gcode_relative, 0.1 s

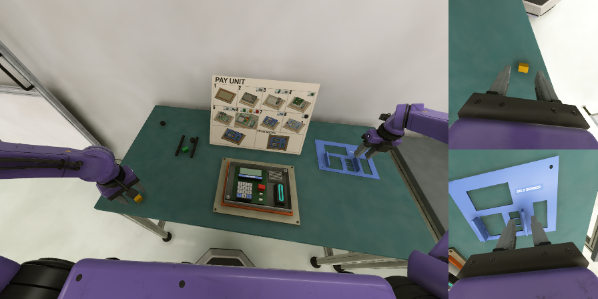R 544 -550 63, 0 0 -100, -15 -99 0, 33. L 329 333 68, 0 -1 -100, -74 67 -1, 52. Base. Camera 123 4 634, 59 3 -81, 5 -100 0

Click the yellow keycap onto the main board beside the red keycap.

T2 G91 G1 X-0.2 Y0.0 Z-1.4
